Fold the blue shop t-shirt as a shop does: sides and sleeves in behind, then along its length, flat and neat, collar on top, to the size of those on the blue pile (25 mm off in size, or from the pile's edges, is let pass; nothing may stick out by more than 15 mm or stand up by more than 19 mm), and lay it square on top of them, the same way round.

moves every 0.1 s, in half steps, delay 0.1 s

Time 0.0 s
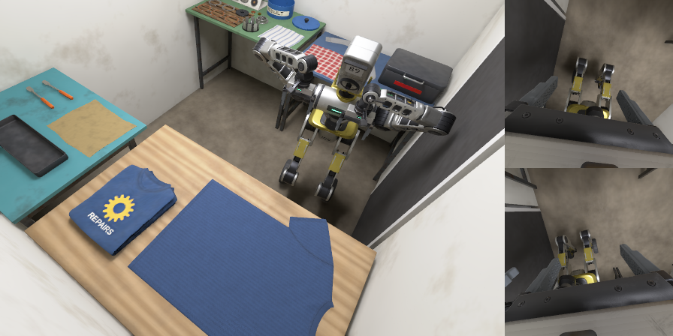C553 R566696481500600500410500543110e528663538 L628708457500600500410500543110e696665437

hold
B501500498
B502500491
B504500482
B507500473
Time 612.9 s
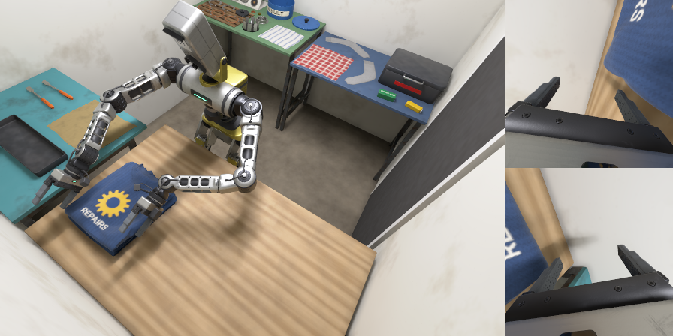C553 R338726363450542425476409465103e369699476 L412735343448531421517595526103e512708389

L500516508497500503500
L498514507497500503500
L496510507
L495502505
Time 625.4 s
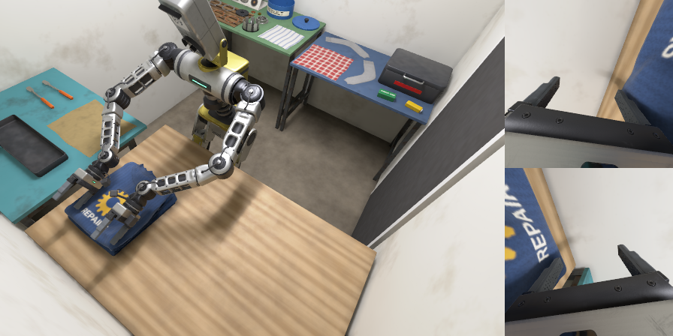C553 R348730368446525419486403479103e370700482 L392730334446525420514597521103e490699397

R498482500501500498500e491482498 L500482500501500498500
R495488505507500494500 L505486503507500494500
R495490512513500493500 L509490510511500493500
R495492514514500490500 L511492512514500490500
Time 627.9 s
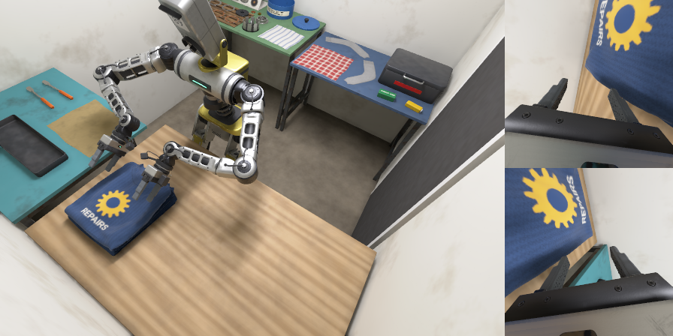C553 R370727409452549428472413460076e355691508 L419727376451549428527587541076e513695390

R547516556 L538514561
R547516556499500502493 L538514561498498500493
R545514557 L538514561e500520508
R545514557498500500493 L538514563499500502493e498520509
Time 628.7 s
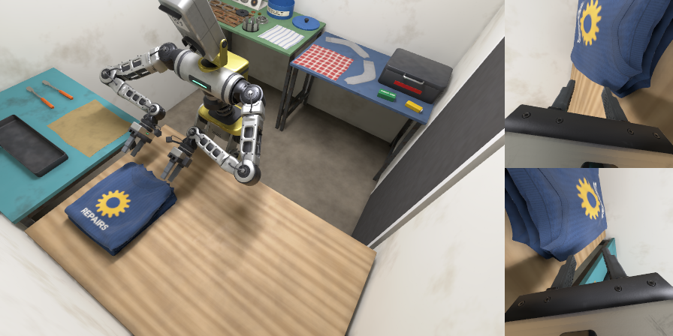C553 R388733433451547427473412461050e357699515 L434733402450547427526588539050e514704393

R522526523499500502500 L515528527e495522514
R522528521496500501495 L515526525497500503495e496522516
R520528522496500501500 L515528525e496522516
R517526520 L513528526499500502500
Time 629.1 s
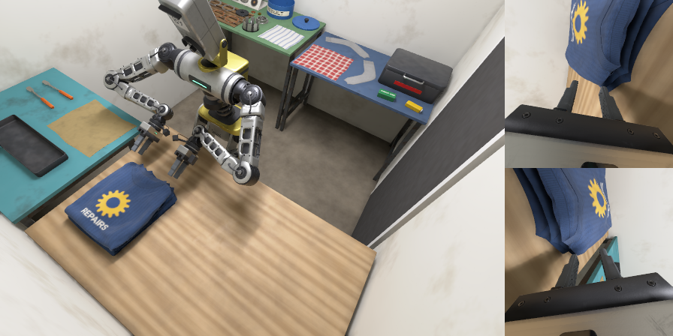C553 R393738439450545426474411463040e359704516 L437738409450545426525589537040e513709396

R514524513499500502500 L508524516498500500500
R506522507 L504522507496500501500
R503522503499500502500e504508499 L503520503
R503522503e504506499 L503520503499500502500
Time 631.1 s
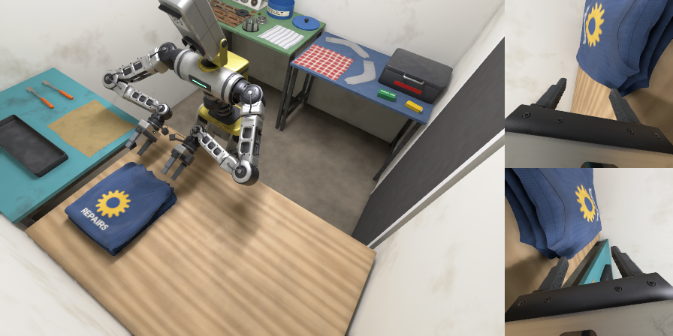C553 R391731434448538423479407468080e358701513 L433730403449538423521592532080e513705394

R472478455495500503503 L465480443495500503500
R472486455495500503500 L463486443497500505500e501476489
R472494455497500503500 L463494441497500503505
R472498453497500503500 L462498439497500503500
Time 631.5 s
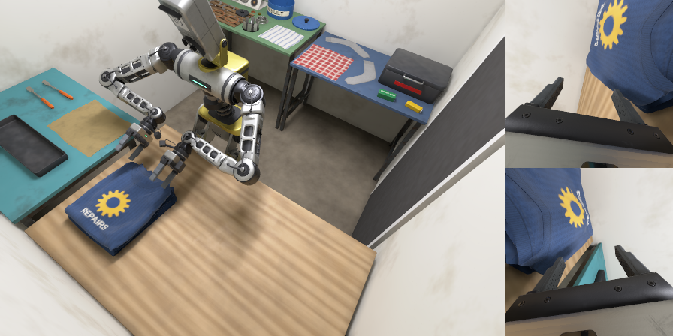C553 R385726422447533422482406473093e357698509 L425726388448534421518594528095e513699391

R474498453497498503504 L463500441497502503500
R474500453497498503500 L461500442497502503500
R472500453497500503503 L461498442497500503504
R472498455495500503500e502494477 L461498442497500503500e481488499
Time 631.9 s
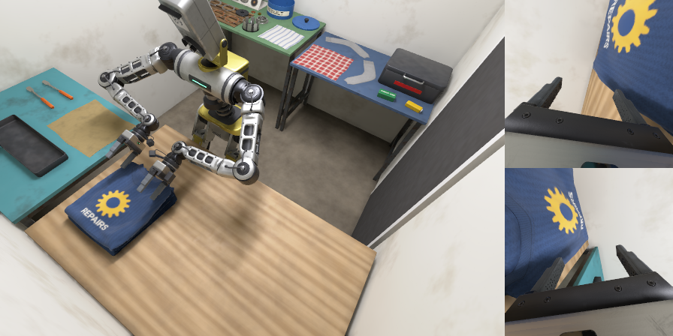C553 R379726413447530421484405474097e358698507 L418726376447531421517595526095e512698391

R474498455 L461498442497500503503e479488497
R474498453497500503500 L463500441497500503500e479490499
R472498453497500503504 L461500442497500503500
R472498455497500503500 L461500442497502503500
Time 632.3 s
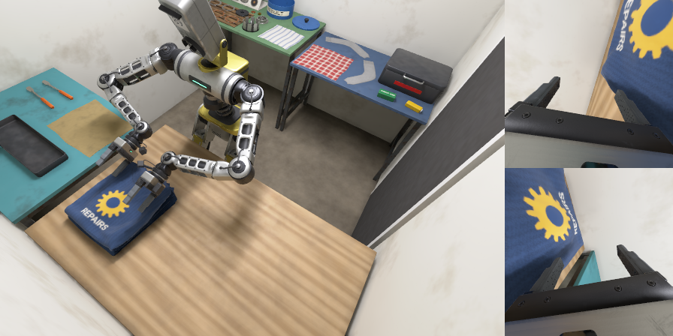C553 R373726401446526420486403478104e359696500 L409726361447527420515596523102e506695391

R473500457496500501500 L464500445497502503500
R478506462496500501500 L470504454496500501500
R482512467 L474510463496500501503
R483516471499498502500 L477514467
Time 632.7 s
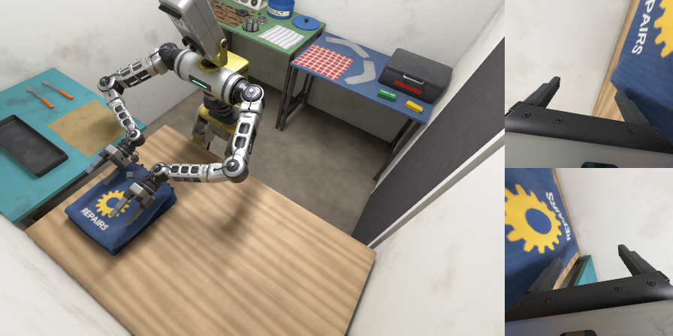C553 R368726392446523419487403480104e361697496 L402726350447524419514597520102e500696392

R484514475 L482516469499500502500
R492508485498500500500 L487508483
hold
L500500502
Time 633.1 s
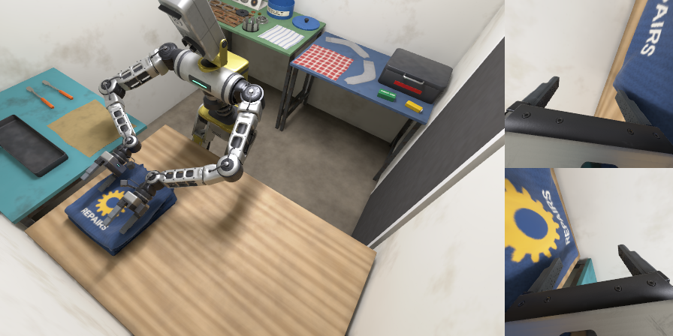C553 R365729388446522419488402481104e363698494 L398729344446523419512597519105e498697393

hold
hold
hold
R498500500
R498504500 L498504500
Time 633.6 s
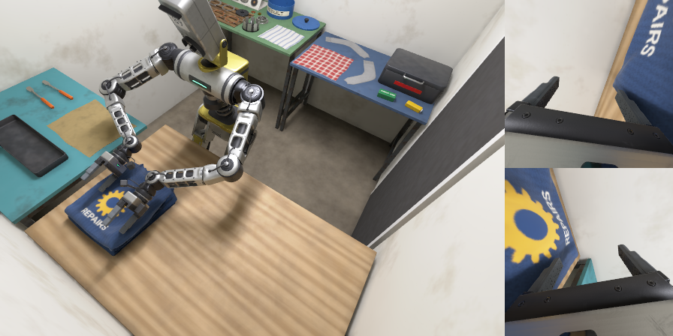C553 R366729388446522419488402482104e363699494 L398729344446523419512597519105e498697393

R498508500 L494508501
R498510500 L493510504
R498508500e500496498 L495510503
R500508500 L497510503
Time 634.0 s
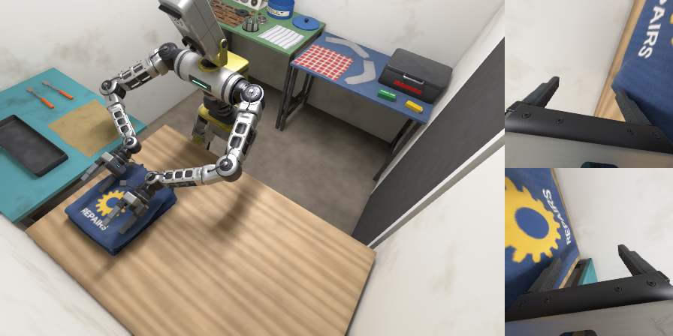C553 R365730388446522419488402482104e363699494 L397730345446523419512597519105e496698394

R500506500 L495508503
R498510500502500500500 L495508503
R498508500 L495510503
R498508500 L495510503
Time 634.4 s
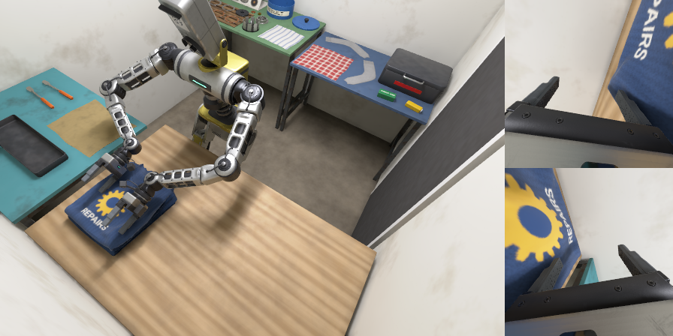C553 R365732388446522419488403481104e363699494 L396732345446523419512597519105e495699395

R498508500 L495510503
R498510500 L495510503
R499510502 L495510503
R500508502 L497506503
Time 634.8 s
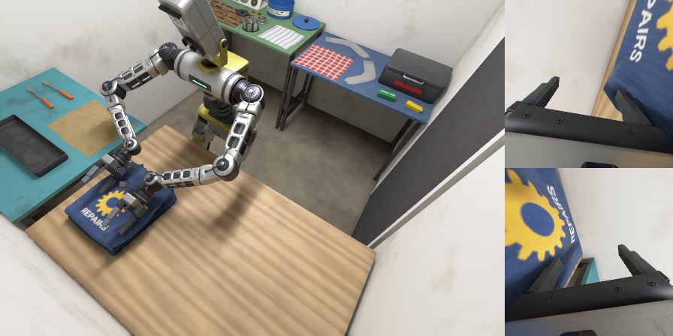C553 R364733388446523419488403481104e363700494 L395734346446523419512597519105e494700396

R500504500 L499504502
R500504498 L498506500e496494499
R500504500 L498506500e496494499
Le500498500
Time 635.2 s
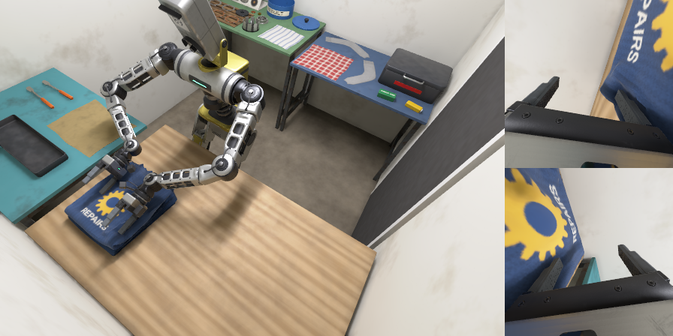C553 R364735388446523419488403481104e363700494 L395736346446523419513597519105e493700396

hold
hold
R498496499 L500496500
R498492499 L500490500
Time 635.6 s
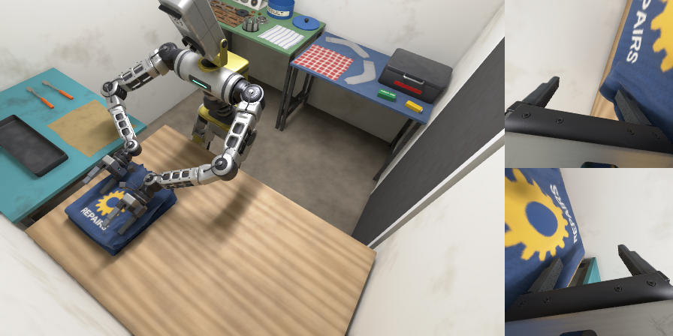C553 R364735388446523419488403481104e364700494 L395736347446523419513597519105e492700396

R500488500 L500486498501500498500
R500488500 L500486498
R500488500501500498500 L500486500
R500488500 L498486500
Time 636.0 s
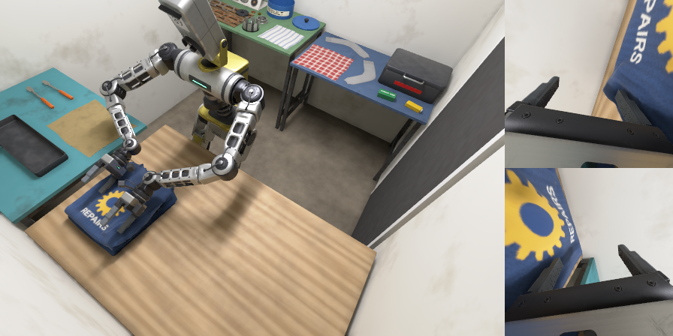C553 R364732388446523419488403481104e363700494 L395733346446524419514597519105e493698395

R500488500 L498486500
R500488500 L500488500502500500500
R500488498 L500488500
R498488499502500500500 L500486500502500500500
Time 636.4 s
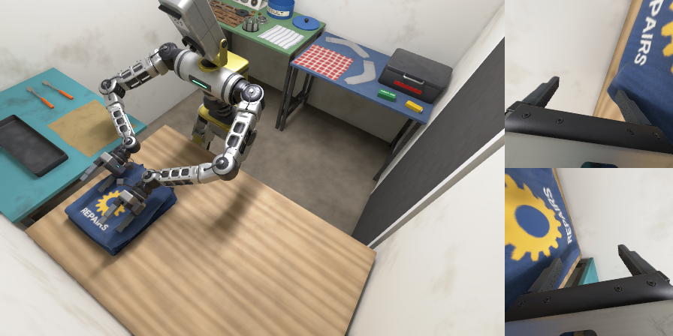C553 R364730388446524419487403480104e362698495 L395730347446525419514597520105e493697394

R489490499507500496500 L503488497507500496500
R483492496512500491500 L507490494512500491500
R480492495514500488500 L509492494514500488500
R480492495516500490500 L510492498514502488500
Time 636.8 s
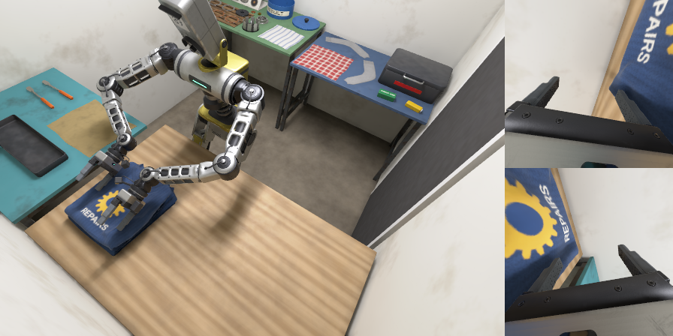C553 R362728387447531421483405474104e361695495 L396728346448532421518595526105e494694393

R479490497516500490500 L510490498516500490500
R479490497516500488500 L511490495516500490500
R478492495516500488500 L509492496516500490500
R482492494514500490500e496470493 L507492496514500490500
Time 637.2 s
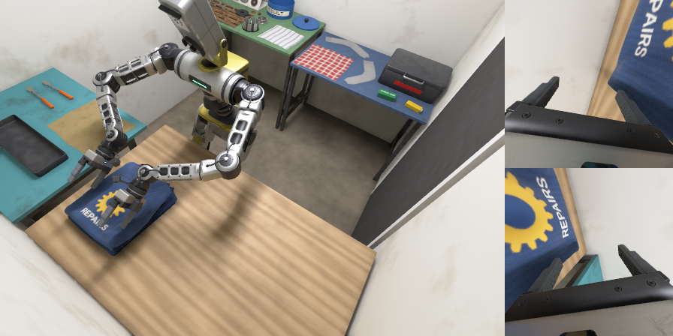C553 R357726386450545426475410463104e360689494 L398726345450545426525589537105e496689391

R489494497e498478492 L505494497509500494500
hold
hold
hold
R516502521500500500497 L518502531500500500496
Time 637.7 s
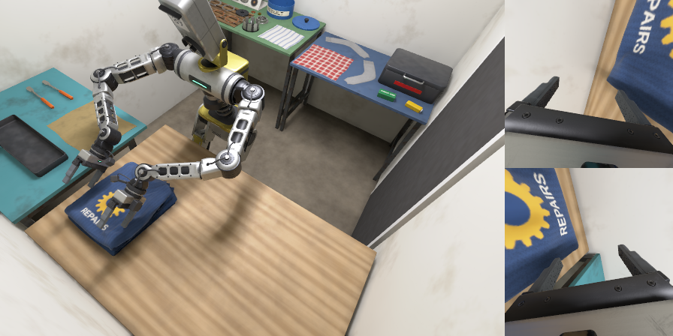C553 R355725386452550428473413459104e359685493 L399725345452551428528586542105e496687390

R531504542500500498493 L536504561500500500492e533498490
R538502552 L545504573498500500500
R537504550500502500497 L543504572498500500496
R536506547 L542508570
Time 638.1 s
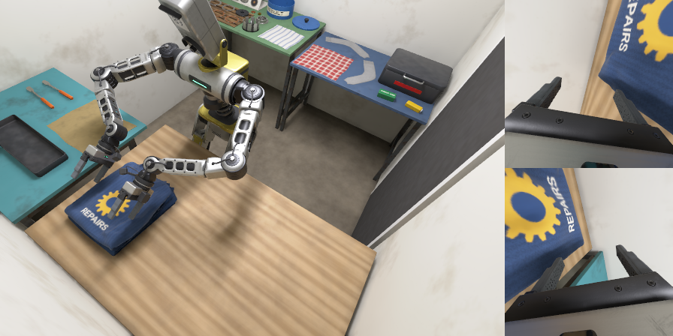C553 R360725393452550428472413459097e357686498 L405725355452550428528587541097e502687389

R538506546502500500496 L542506570500500500497
R537504549 L543506572
R537504550500500500493 L543506572500500500492
R540510552e497506521 L542510568e513510501
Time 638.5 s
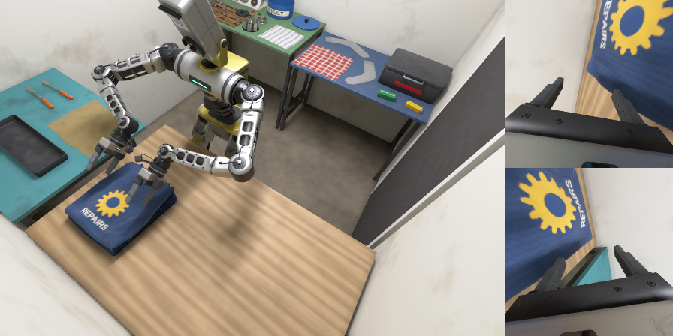C553 R368726404452550428472414458090e356688503 L413726371451550428528587541090e508690389

R543514555498500500492e497508519 L543512564498498500493e507512504
R544514559 L542514562e507518504
R544516559499500502493 L542516562499500502493e506522507
R546514559 L542516560e504522507
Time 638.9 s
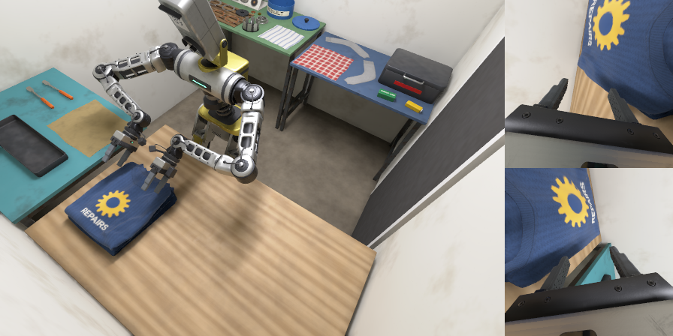C553 R377729417452549428472413459075e355690508 L422729386451549428528587541075e511693389

R546514559498500500492 L542516560498500500492e498524509
R543514557498502500500 L540514562498500500500e492524510
R541516556499502502497 L540516560498500500497
R533520543499500502500 L530520546496498501500
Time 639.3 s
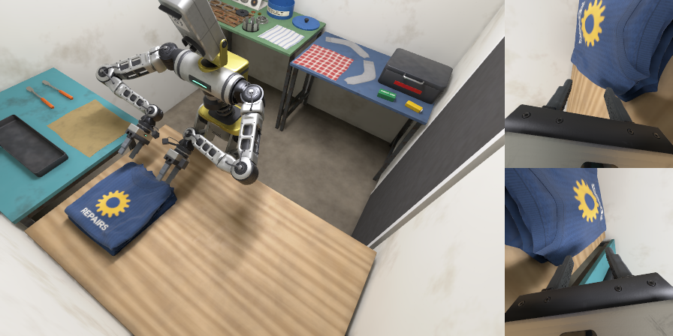C553 R386732430451548427473412461060e356694512 L431732400451548427527588539060e511698391

R524526531498500500497 L520524532497498503496
R518528524498500500500 L515528525
R520528522497500503496 L516528525498500500497
R520528522 L516526525496500501500
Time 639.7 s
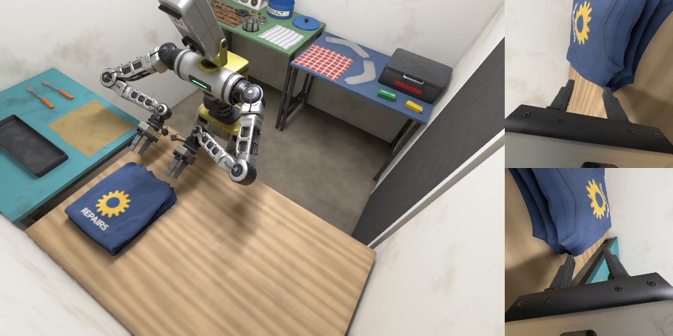C553 R392737438450546426474411462054e357700513 L436737408450545426525589538053e509704394

R518526522499500502500 L516526523
R512522516499500502500 L510524516499500502500
R506520507498500500500 L506520509499500502500
R500520502496500501500 L503518503498500500500
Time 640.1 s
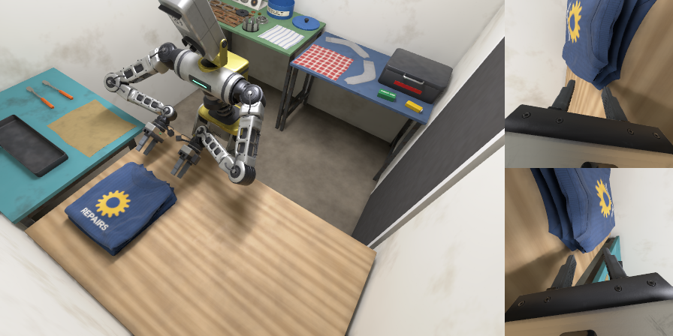C553 R396743443450544425476410464050e360706514 L439743413450543425524590536050e509709397

R501520504e503504497 L500520502496500501500
R503518503499500502500 L500518502
R502516501499500502500 L503516503499500502500
L503512503
